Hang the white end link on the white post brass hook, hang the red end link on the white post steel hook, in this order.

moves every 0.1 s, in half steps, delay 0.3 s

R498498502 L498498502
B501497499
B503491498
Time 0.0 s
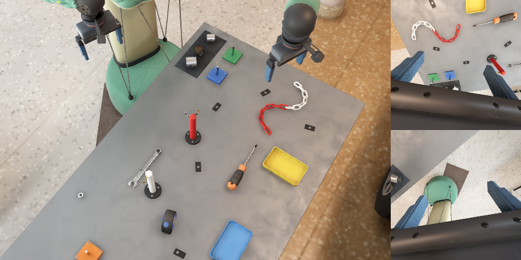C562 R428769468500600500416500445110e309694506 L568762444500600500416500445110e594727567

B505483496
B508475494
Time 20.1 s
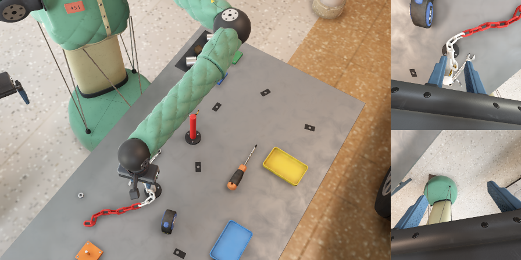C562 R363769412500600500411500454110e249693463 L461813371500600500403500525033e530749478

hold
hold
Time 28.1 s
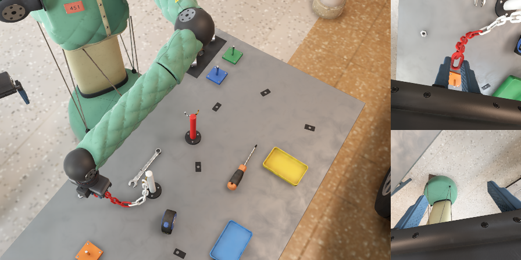C562 R363769412500600500411500454110e249692463 L427811364500600499592499461020e501734465

L537486531500460500500
L538490533500460500500
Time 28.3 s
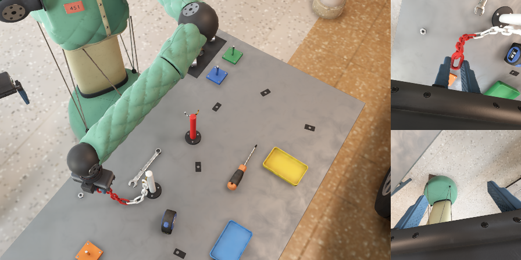C562 R363769412500600500411500454110e250692463 L430808366500600499597499474020e504731467

L541492531500460500500
L540496533500460500500
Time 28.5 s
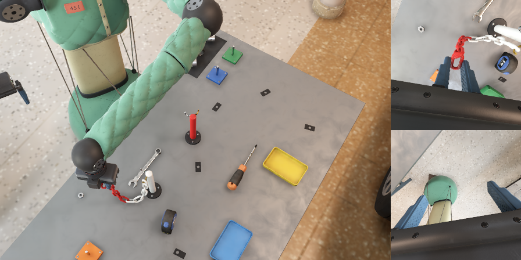C562 R363769412500600500411500454110e249692463 L433807369501600499599499488020e507728469

L541496531500460500500
L542494533500460500500
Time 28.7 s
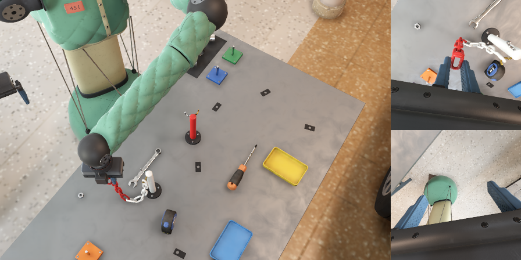C562 R363769412500600500411500454110e249692463 L438806372501600499600499507020e512724474

L542496533502460502500
L540494533500462502500
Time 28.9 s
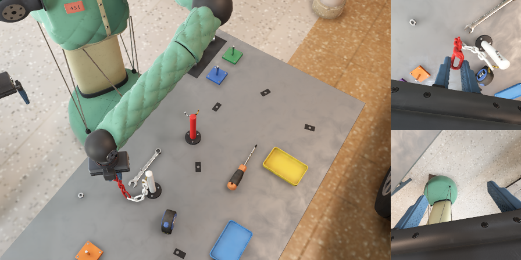C562 R363769412500600500411500454110e249692463 L441806375501600499599499517020e514723475

L540494533500462500500e518484520
L535494530500466500500
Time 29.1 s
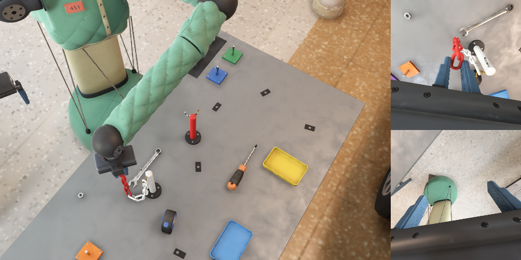C562 R363769412500600500411500454110e249692463 L446806378501600499595500531020e517721478

L529496524500470500500
L520496518500478500500
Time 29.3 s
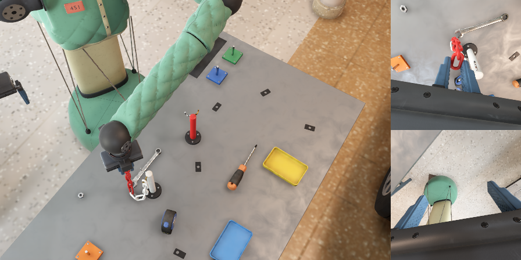C562 R363769412500600500411500454110e249693463 L450805381500600499590500544020e521720481

L516496514500484500500
L509498509
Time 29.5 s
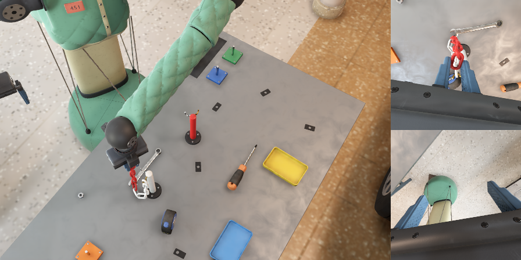C562 R363769412500600500411500454110e249693463 L453805384500600499584500555020e523717485

hold
hold
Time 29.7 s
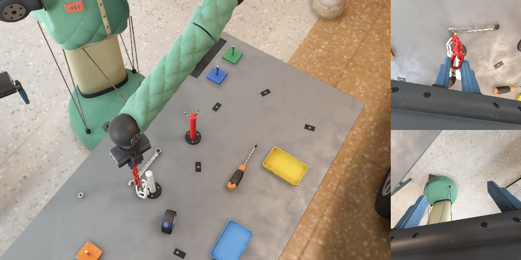C562 R363769412500600500411500454110e249693463 L455805385500600499579500561020e525716487

L502498502500500500500
hold
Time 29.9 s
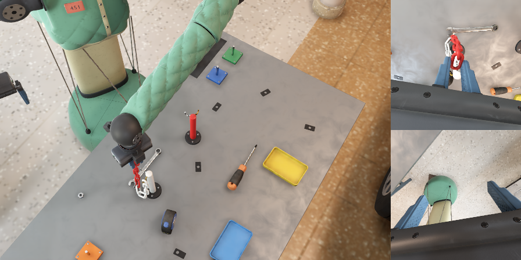C562 R363769412500600500411500454110e249693463 L456805386500600499578500562020e525715487

hold
hold
hold
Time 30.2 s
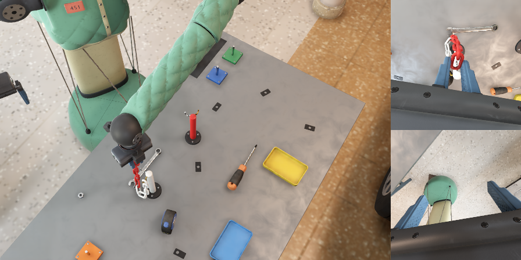C562 R363769412500600500411500454110e249693463 L456805386500600499578500562020e525715487

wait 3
L506502501500496500500
L512506497500494500500
L515512496500492500500
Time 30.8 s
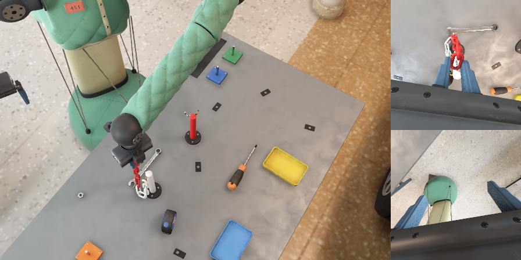C562 R363769412500600500411500454110e249693463 L456805386500600499578500562020e525715487

L513512495500494500500
L508514497500496500500
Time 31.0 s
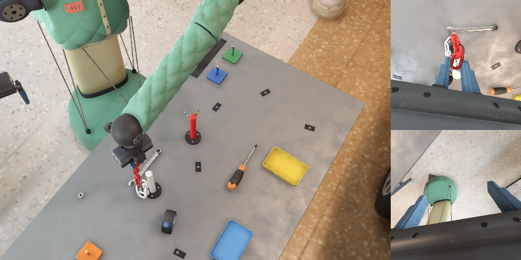C562 R363769412500600500411500454110e249693463 L457806385500600500577500564020e526716487

L504514500
L502516502
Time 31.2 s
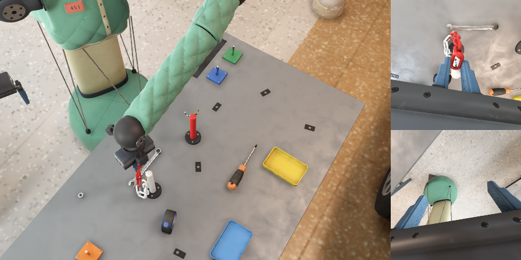C562 R363769412500600500411500454110e249693463 L458807385500600500575500566020e526716487

L502514502
L502514502
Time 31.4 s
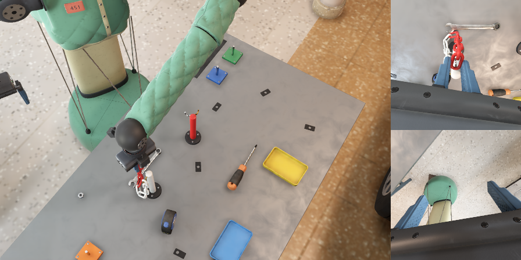C562 R363769412500600500411500454110e249693463 L459809384500600500575500567020e526717487

L502512502
hold
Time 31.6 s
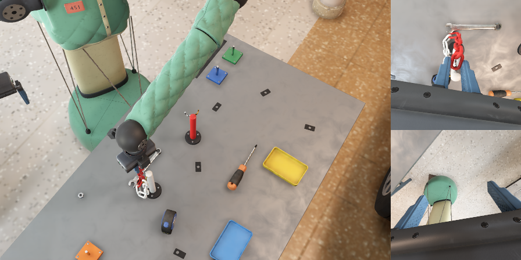C562 R363769412500600500411500454110e249693463 L459811384500600500575500567020e526719486

hold
hold
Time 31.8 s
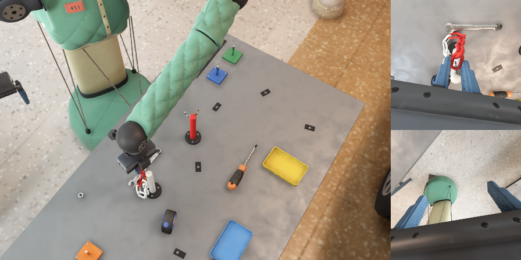C562 R363769412500600500411500454110e249693463 L459812384500600500575500567020e526719486

hold
hold
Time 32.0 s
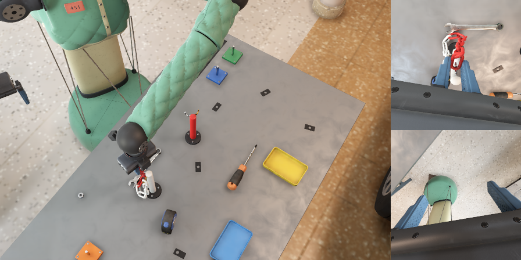C562 R363769412500600500411500454110e249693463 L459813384500600500575500567020e526720486

hold
hold
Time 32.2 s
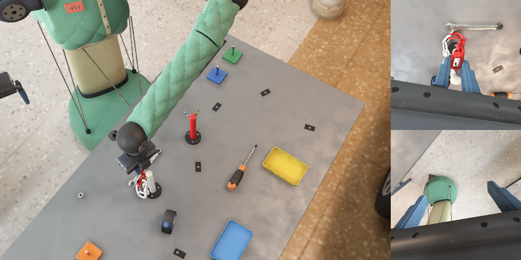C562 R363769412500600500411500454110e249693463 L459813384500600500575500567020e526720486

hold
hold
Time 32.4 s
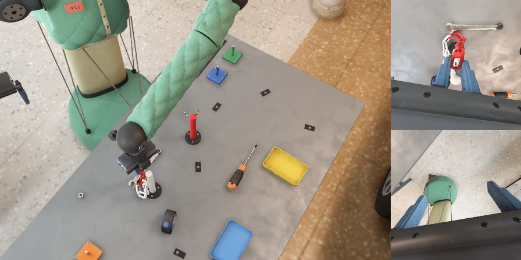C562 R363769412500600500411500454110e249693463 L459813384500600500575500567020e526720486

L500498504500500500513
hold
hold
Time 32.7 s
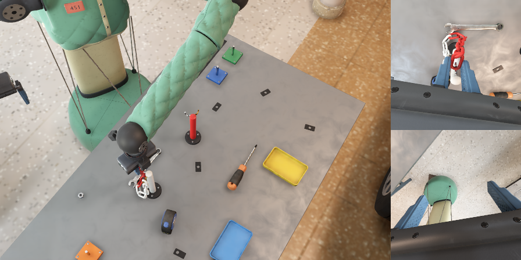C562 R363769412500600500411500454110e249693463 L459813384500600500575500567020e526720486

hold
hold
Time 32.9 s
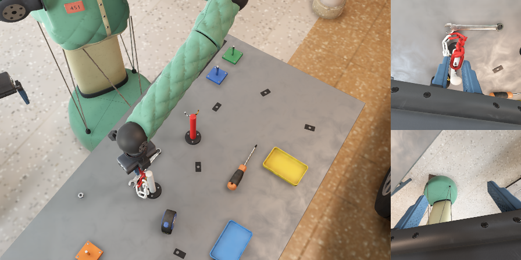C562 R363769412500600500411500454110e249693463 L459813384500600500575500567032e526720486

L502490504
L499480506
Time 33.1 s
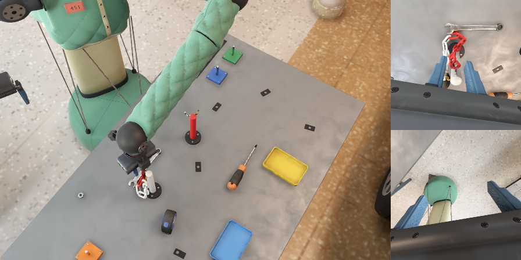C562 R363769412500600500411500454110e249693463 L459813384500600500575500567033e526720485

L497462508
L495444509500500500540
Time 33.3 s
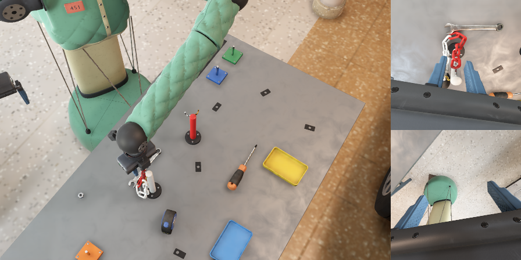C562 R363769412500600500411500454110e249693463 L459813384500600500575500567033e526720485

L497424512500500500540
L500412514500500500540e491466511
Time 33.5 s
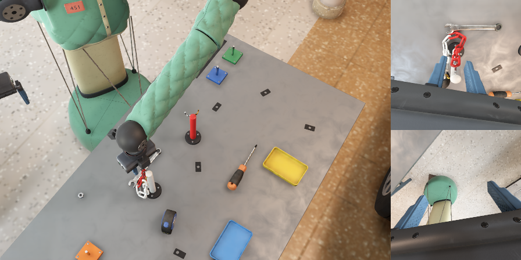C562 R363769412500600500411500454110e249693463 L459811384500600500575500567033e526719486

L505412513500500500540e490466513
L505420511500500500540e491474509
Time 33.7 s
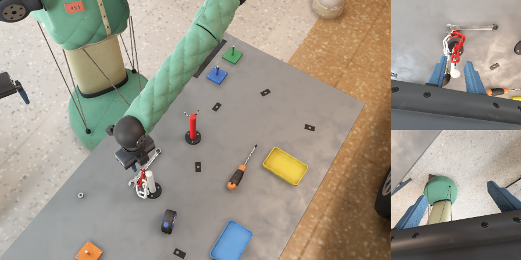C562 R363769412500600500411500454110e249693463 L458805385500600500575500567033e526716487

L505444507500500500540e492488501
L503460504500500500522e490494497
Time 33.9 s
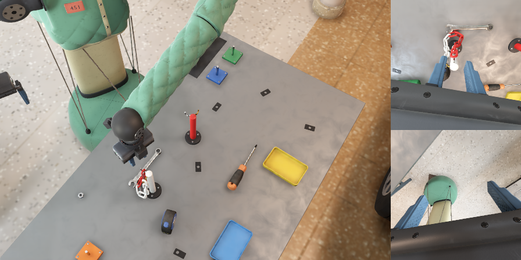C562 R363769412500600500411500454110e249693463 L458795386501600500575500567033e526712490

L502480504e491502493
L502490504e493506489
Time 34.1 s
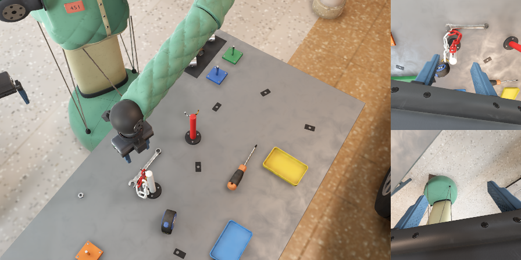C562 R363769413500600500411500454110e249692463 L458787387501600500575500566077e526707493

Le493508487
L502498504
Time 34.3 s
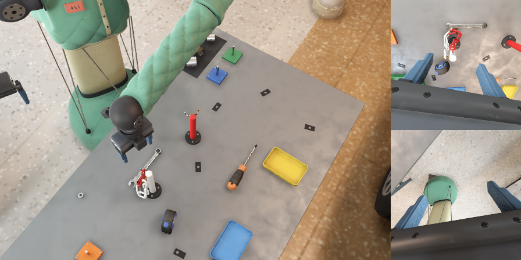C562 R363769412500600500411500454110e249693463 L459785387500600500575500566080e525706493

hold
hold
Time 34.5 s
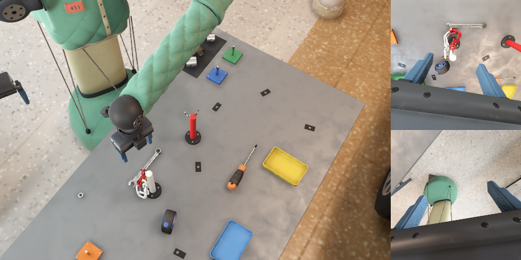C562 R363769412500600500411500454110e249693463 L459784387501600500575500566080e525706493

hold
hold
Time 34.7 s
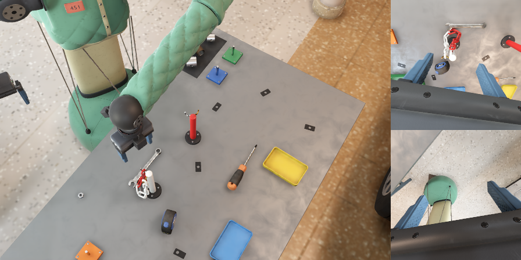C562 R363769412500600500411500454110e249693463 L459784387501600500575500566080e526706493

hold
hold
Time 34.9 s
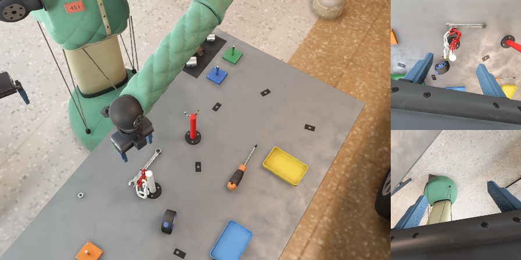C562 R363769412500600500411500454110e249693463 L459784387501600500575500566080e526706493

hold
hold
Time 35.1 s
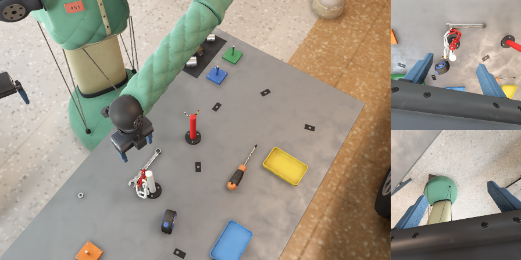C562 R363769412500600500411500454110e249693463 L459784387501600500575500566080e526706493

hold
hold
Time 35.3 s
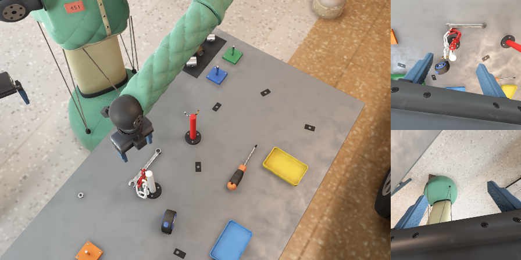C562 R363769412500600500411500454110e249693463 L459784387501600500575500566080e526706493

hold
hold
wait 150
done
